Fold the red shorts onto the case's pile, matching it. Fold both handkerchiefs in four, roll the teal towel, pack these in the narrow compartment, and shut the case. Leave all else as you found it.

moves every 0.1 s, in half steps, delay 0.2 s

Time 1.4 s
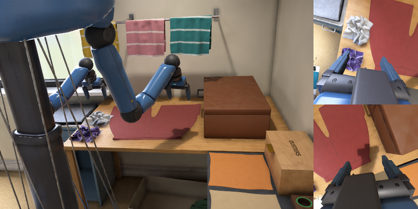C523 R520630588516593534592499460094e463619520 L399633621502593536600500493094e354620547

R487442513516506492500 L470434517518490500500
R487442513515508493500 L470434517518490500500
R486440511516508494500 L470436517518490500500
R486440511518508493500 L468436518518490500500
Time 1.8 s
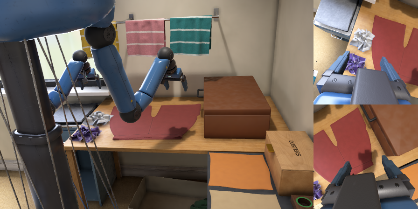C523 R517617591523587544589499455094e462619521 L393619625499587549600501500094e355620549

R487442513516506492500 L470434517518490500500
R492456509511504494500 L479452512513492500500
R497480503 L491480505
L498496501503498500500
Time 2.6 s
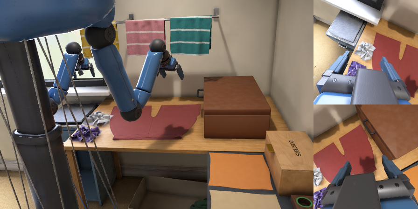C523 R514605593530580552587500450094e462619523 L386605628495580560600500508094e357619552

B507476506
L507500499 B511464508
B514454510
B516447512
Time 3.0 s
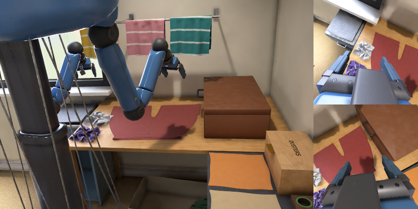C523 R521604595530580553588499452094e471619524 L392605628495580560600499510094e366619552

B517443514
B518440515
B518440515
B518442514
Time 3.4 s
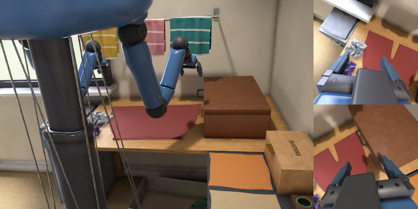C523 R545605601527580554590500456094e496619528 L415605629492580560599500514094e390619551

B517447513
B515452512
B512461510
B508471507
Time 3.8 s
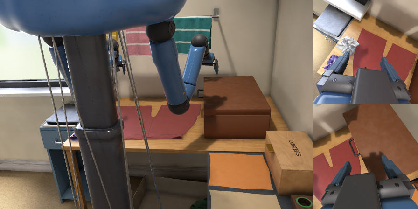C523 R566606609524580555591500459094e520619534 L435605631489580560598500518094e413619552

B504483504
hold
hold
hold
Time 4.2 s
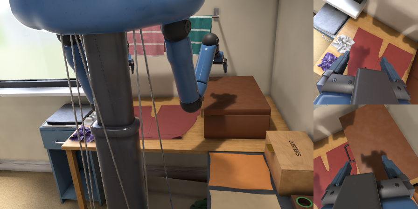C523 R574606611523580555592500461094e529619536 L443605632488580559598500519094e421619553

hold
hold
hold
hold
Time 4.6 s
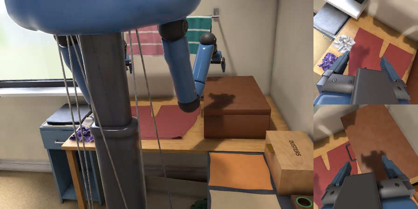C523 R571605611524580555592500461094e528619536 L440605632488580559598500519094e420619553

hold
hold
hold
R490506503497498490497
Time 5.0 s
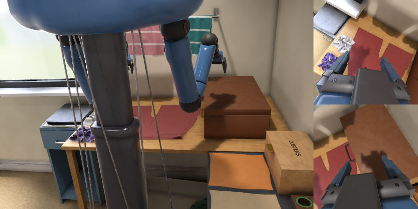C523 R572605611524580555592500461094e529619536 L441605632488580559598500519094e421619553

R479514507493496479494
R474516506494496474500
R471516506494496474491
R471516506492496475500
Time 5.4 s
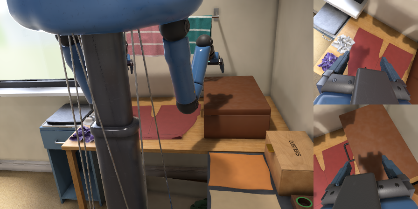C523 R569608612533578553592487463088e524620533 L441605632488580559598500519094e421619553

R472514507492496475496
R475516508494496477500
R475516508494496477497
R472516507492496475500
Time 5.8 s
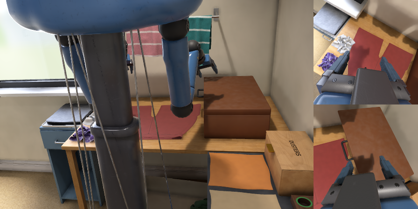C523 R562611614546573550589468467081e518621527 L441605632488580559598500519094e421619553

R472514507492496475497
R472512507495494475500
R472514507495494475497
R472514507492496475500
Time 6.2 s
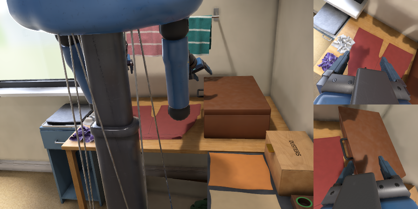C523 R556614615558566549582449472075e515622522 L441605632488580559598500519094e421619553

R472516507492496475497
R474516509494496477500
R475516510494496477497
R476518512492496475500
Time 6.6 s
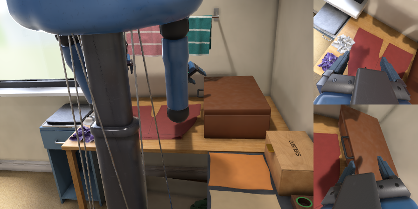C523 R550618617568556547571433477069e514622519 L441605632488580559598500519094e421619553

R477522514492496475496
R480528517494496477500
R485534520494496477496
R489540525494496477500
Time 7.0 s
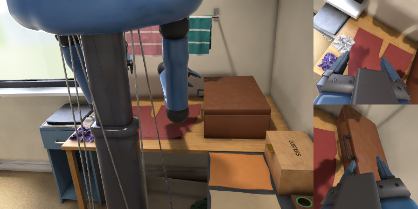C523 R545623620576545547558420483062e514622518 L441605632488580559598500519094e421619553

R490542529494496477497
R490544529494496477500
R490544529494494477496
R492546528494494477500
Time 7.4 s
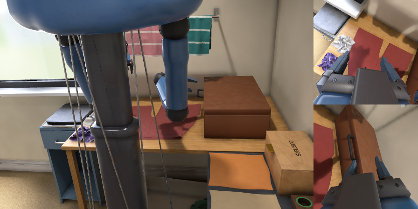C523 R543632626582533547542410489055e513622521 L441605632488580559598500519094e421619553

R493544529494496477496
R490544529492496478500
R490542529492496478500
R496526517
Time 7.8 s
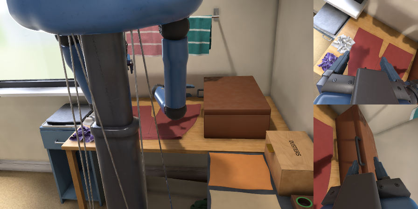C523 R541642633585520549525403495047e511621527 L441605632488580559598500519094e421619553

R498508504499498496500
hold
hold
hold
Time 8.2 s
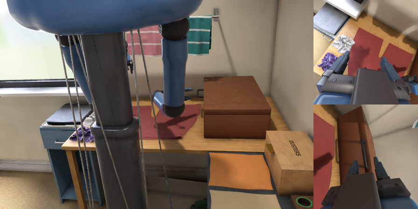C523 R540646635586515550519402497047e510621530 L441605632488580559598500519094e421619553

hold
R516504510500500500497
R532506517
R537508519
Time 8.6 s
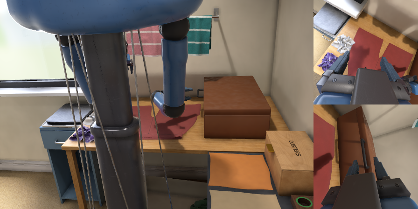C523 R542646636586515550519402497047e510621530 L441605632488580559598500519094e421619553

R537510519501502502496
R537510519501502502497
R535508520
R535508520498500501497
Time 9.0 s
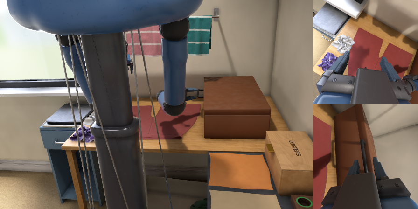C523 R550648640586515549520402496041e511620535 L441605632488580559598500519094e421619553

R532508517
R520504512
hold
hold
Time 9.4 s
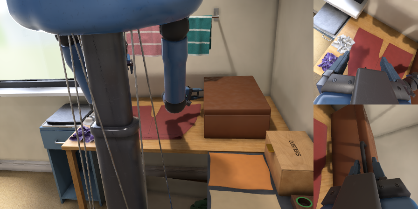C523 R556650644586516549520402497038e512619538 L441605632488580559598500519094e421619553

R499498498500500500497
R499500498500500500496
R500500500500500500497
hold
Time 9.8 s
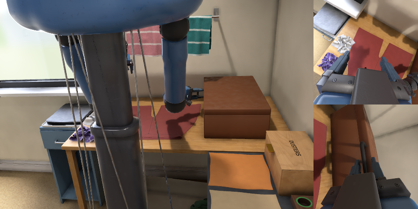C523 R556650644586516549520402497032e512619538 L441605632488580559598500519094e421619553

R500498500500500500497
hold
R499500498500500500497
hold
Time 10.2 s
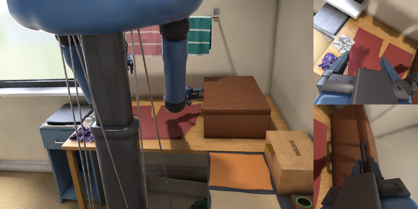C523 R556650644586516549520402497029e512619538 L441605632488580559598500519094e421619553

R500500500500500500497
hold
R500498500500500500497
hold
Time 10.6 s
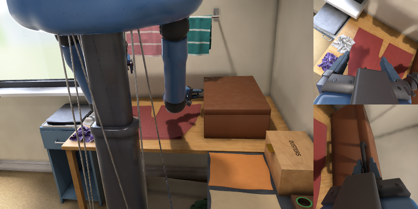C523 R556650644586516549520402497023e512619538 L441605632488580559598500519094e421619553

R500498500500500500497
hold
R502496499502500499497
hold
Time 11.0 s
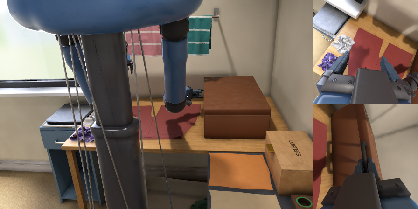C523 R556650644586516549520402497018e512619538 L441605632488580559598500519094e421619553

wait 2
R502494499
R502490499
R502484499
R502480499
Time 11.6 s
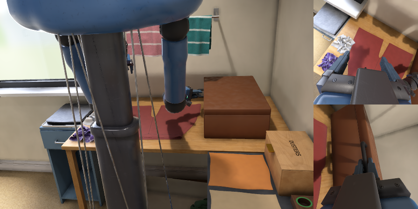C523 R556650644586516549520402496016e512619538 L441605632488580559598500519094e421619553

R502482499
R503486497499498498500
R503492497
R503492497
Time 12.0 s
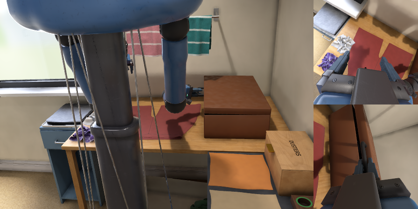C523 R556646644586515549520402497016e512619537 L441605632488580559598500519094e421619553

R503488497
R503486497
R503486497
R503486497
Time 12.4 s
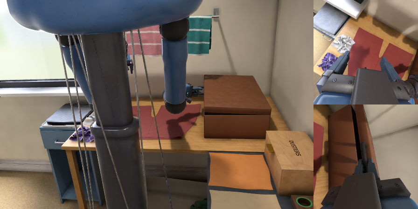C523 R557644644586516549520402497016e512620536 L441605632488580559598500519094e421619553

R503488497
R503488497
R503486497
R503486497
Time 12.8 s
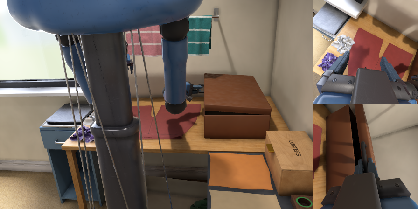C523 R557642644586516549520402497016e513620536 L441605632488580559598500519094e421619553

R503488497
R503488497
R503488497
R503488497
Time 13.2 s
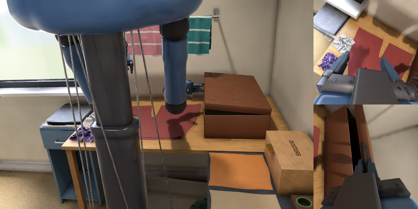C523 R557639644586516549520402497016e513620535 L441605632488580559598500519094e421619553

R503486497
R503486497
R503488497
R503488497
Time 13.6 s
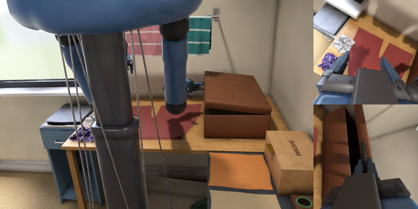C523 R558637644586516549520402497016e513620535 L441605632488580559598500519094e421619553

R503488497
R503488497
R503488497
R503486497
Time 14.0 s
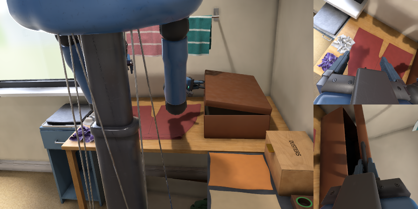C523 R558635644586516549520402497016e513620535 L441605632488580559598500519094e421619553

R503486497
R503488497
R503488497
R503486497
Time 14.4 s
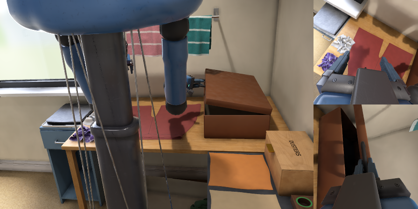C523 R559632643586516549520402497016e513620535 L441605632488580559598500519094e421619553

R503486497
R503488497
R503488497
R503486497
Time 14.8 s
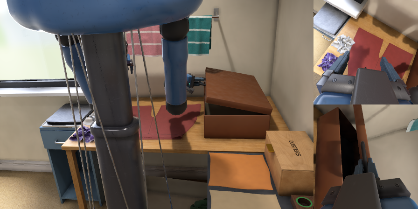C523 R560630643586516549520402497016e513620534 L441605632488580559598500519094e421619553

R503486497
R503488497
R505488496
R505486496
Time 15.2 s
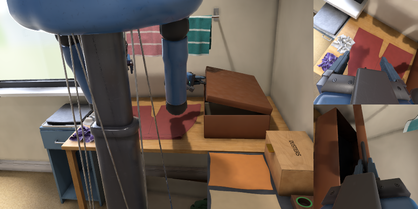C523 R560627643586516549520402497016e513620534 L441605632488580559598500519094e421619553

R505486496
R503488497
R503488497
R506486498
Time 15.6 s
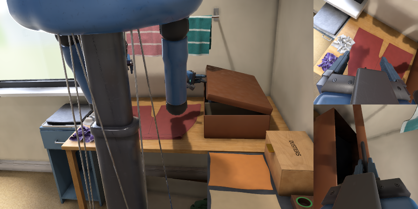C523 R561625643586516549520402497016e514620534 L441605632488580559598500519094e421619553

R506486498
R505488496
R503488497
R505488496
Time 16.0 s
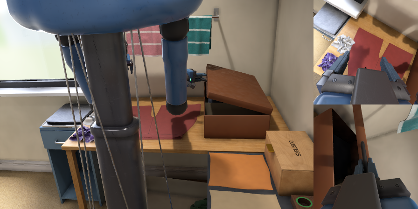C523 R562623643586516549520402497016e514620534 L441605632488580559598500519094e421619553

R506486498
R506488498
R506488498
R506488498
